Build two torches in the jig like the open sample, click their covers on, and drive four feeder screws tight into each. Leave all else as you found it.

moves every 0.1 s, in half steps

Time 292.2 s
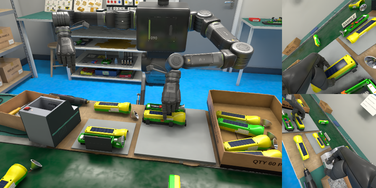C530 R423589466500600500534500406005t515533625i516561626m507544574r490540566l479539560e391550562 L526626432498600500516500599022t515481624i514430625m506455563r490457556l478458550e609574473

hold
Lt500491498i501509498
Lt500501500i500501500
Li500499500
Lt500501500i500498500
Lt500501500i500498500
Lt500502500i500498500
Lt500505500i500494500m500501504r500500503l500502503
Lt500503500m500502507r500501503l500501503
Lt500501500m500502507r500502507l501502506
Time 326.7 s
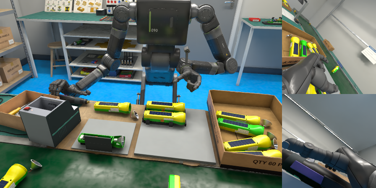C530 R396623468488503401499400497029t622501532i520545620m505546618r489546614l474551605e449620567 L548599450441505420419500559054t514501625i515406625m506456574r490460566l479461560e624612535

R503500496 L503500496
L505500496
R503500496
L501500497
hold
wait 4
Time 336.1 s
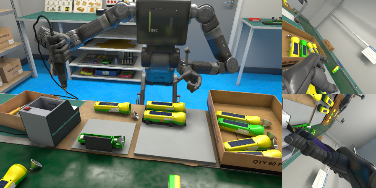C530 R421565426500507400600508500013t622505524i520534584m505531582r487528580l477530583e401578547 L548599449441505420419500559054t514501625i515406625m506456574r490460566l479461560e625611535

hold
hold
R502494504
hold
hold
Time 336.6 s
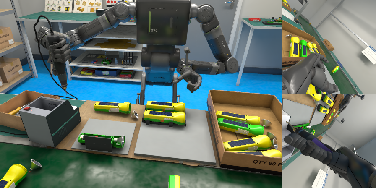C530 R421565427500507400600508500013t622505524i520534584m505531582r487528580l477530583e401578547 L548599449441505420419500559054t514501625i515406625m506456574r490460566l479461560e625611535

hold
hold
R501500497504500503500
R499506494
R497514488503500505500
R496518486503498505500
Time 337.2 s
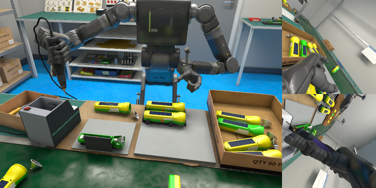C530 R420567425500508400600510501013t622505524i520534584m505531582r487528580l477530583e401579546 L548599449441505420419500559054t514501625i515406625m506456574r490460566l479461560e625611535

R497516488
R499512494
hold
R503498501
hold
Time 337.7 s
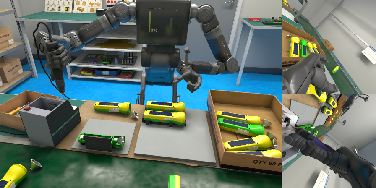C530 R419570424500508400599511501013t622505524i520534584m505531582r487528580l477530583e402580544 L548599449441505420419500559054t514501625i515406625m506456574r490460566l479461560e625611535

hold
hold
hold
hold
hold
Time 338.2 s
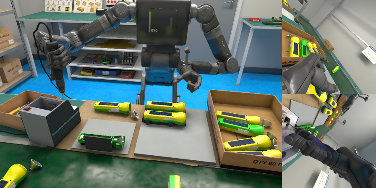C530 R419570424500508400599511501013t622505524i520534584m505531582r487528580l477530583e402580544 L548599449441505420419500559054t514501625i515406625m506456574r490460566l479461560e625611535

hold
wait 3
R503496501
R503498501
R504500500
R503504501
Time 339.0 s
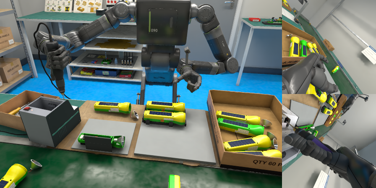C530 R419570424500508400599511501013t622505524i520534584m505531582r487528580l477530583e402580544 L548599449441505420419500559054t514501625i515406625m506456574r490460566l479461560e625611535

R503504501
R503504501
R503504501
R503506501
R501504502
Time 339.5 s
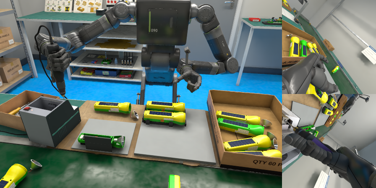C530 R419573423500508400599511501013t622505524i520534584m505531582r487528580l477530583e403581544 L548599449441505420419500559054t514501625i515406625m506456574r490460566l479461560e625611535

R503496501
hold
hold
hold
hold
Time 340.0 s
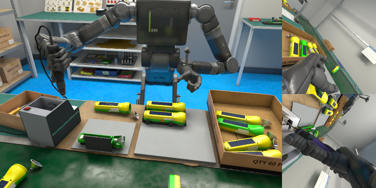C530 R419573423500508400599511501013t622505524i520534584m505531582r487528580l477530583e403581544 L548599449441505420419500559054t514501625i515406625m506456574r490460566l479461560e625611535

hold
hold
R501478502
R504462505
R516452521501500502500
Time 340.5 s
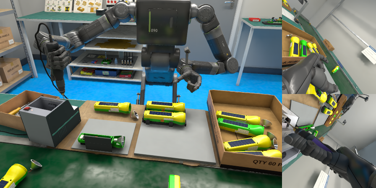C530 R419569424500508400599511501013t622505524i520534584m505531582r487528580l477530583e402580544 L548599449441505420419500559054t514501625i515406625m506456574r490460566l479461560e625611535

R537458540501498502500
R573470561503492501500
R608482571503486501500
R632494570503482501500
R637498557502482499500
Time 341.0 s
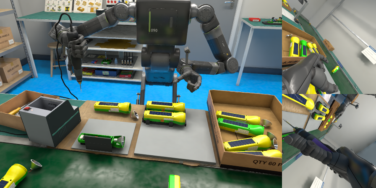C530 R440564438508508401599511509013t622505524i520534584m505531582r487528580l477530583e398574555 L548599450441505420419500559054t514501625i515406625m506456574r490460566l479461560e625611535

R642502529502478499500e507512477
R646504504503474501500e519530438
R649506488501470502500e533540411
R650506485503470501500e542538401
R650506485503470501500e554540398
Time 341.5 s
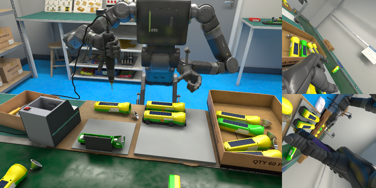C530 R477566440529507405595511530013t622505524i520534583m505531582r487528580l477530583e404581541 L548599449441505420419500559054t514501625i515406625m506456574r490460566l479461560e625611535

R652506486503470501500e563536395
R652506486503470501500e573532397
R651506487503470501500e581526400
R650508480501472502500e590520405
R644510472501476502500
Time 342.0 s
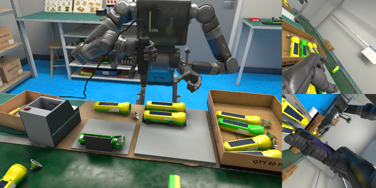C530 R516568437552507415585510552013t622505524i520534583m505531582r487528580l477530583e423589516 L548599449441505419419500559054t514501625i515406625m506456574r490460566l479461560e625611535

R631514458501482502500
R613518449502486504500
R592518452502490504500
R573516462501492502500
R546518476
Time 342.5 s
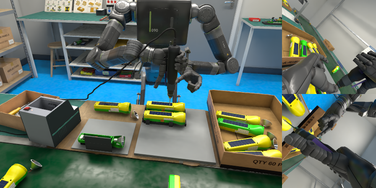C530 R543573426561507421578511562013t622505524i520534583m505531582r487528580l477530583e445590500 L549599449441505420419499559054t514501625i515406625m506456574r490460566l479461560e625611535

R523520487
R507520497
R503516501
R501510502502500504500
hold
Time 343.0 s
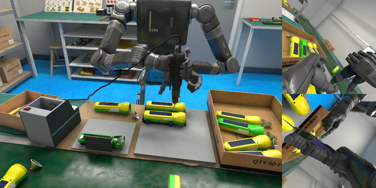C530 R546578424562507422578511562013t622505524i520534583m505531582r487528580l477530583e449592500 L548599449441505420419500559054t514501625i515406625m506456574r490460566l479461560e625611535

hold
hold
hold
hold
R496496502
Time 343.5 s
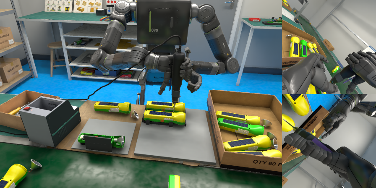C530 R546578424562508422577511562013t622505524i520534583m505531582r487528580l477530583e449592500 L548599449441505420419500559054t514501625i515406625m506456574r490460566l479461560e625611535

hold
R496496502
hold
hold
hold
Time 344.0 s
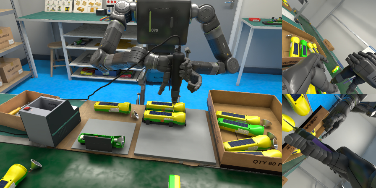C530 R546578424562507422577511562013t622505524i520534583m505531582r487528580l477530583e449592500 L548599449441505420419500559054t514501625i515406625m506456574r490460566l479461560e625611535

hold
hold
hold
R500496504
R500498504
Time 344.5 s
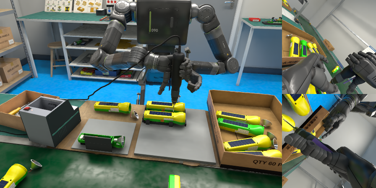C530 R546578424562507422577511562013t622505524i520534583m505531582r487528580l477530583e449592500 L548599449441505420419500559054t514501625i515406625m506456574r490460566l479461560e625611535

R499500503
R498502501
R499504503
R499506503
R499508503
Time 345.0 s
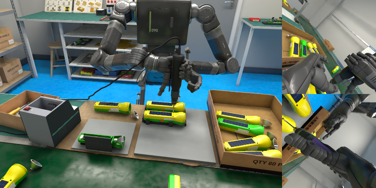C530 R546580424562508422577511562013t622505524i520534583m505531582r487528580l477530583e449593501 L548599449441505420419500559054t514501625i515406625m506456574r490460566l479461560e625611535

R499506503
R499502503
R499500503
R499502503
R499502503
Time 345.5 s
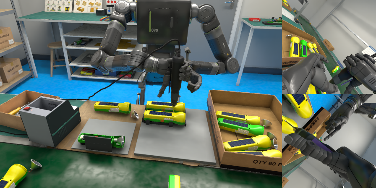C530 R546582424562507422577511562013t622505524i520534583m505531582r487528580l477530583e449594502 L548599449441505420419500559054t514501625i515406625m506456574r490460566l479461560e625611535

R500504500
R500504500
R499502503
R499504503
R498506501
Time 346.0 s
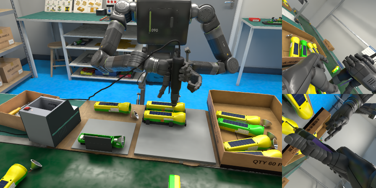C530 R546583425562508422577511562013t622505524i520534583m505531582r487528580l476530583e449594502 L548599449441505420419500559054t514501625i515406625m506456574r490460566l479461560e625611535

R498496501501500502500
hold
Rt499494510
Rt499495509r498501495l499498495
Rt499496506l498498495
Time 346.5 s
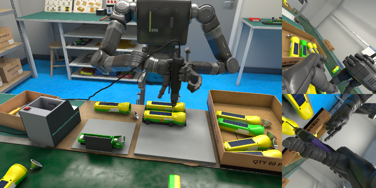C530 R546583424562509422577511562017t622501531i520534583m505531582r486528580l476530583e449594502 L548599449441505420419500559054t514501625i515406625m506456574r490460566l479461560e625611535

Rt500499500i500499493r498502495
R500496500t500501495l498499495
Rt500502495
R503494501
hold
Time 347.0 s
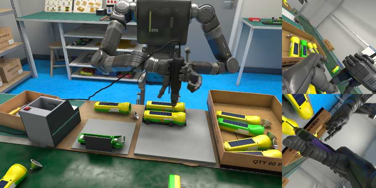C530 R546583424562508422577511562015t622502526i520535583m505531582r486530580l475531582e449594502 L548599449441505420419500559054t514501625i515406625m506456574r490460566l479461560e625611535

hold
R498498501
R498500501
R499502503
R499504503
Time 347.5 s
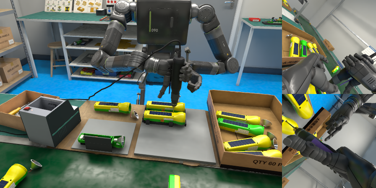C530 R546583424562508422577511562015t622503526i520535583m505531582r486530580l475531582e449594502 L548599449441505420419500559054t514501625i515406625m506456574r490460566l479461560e625611535

R498496501
hold
hold
hold
hold
hold
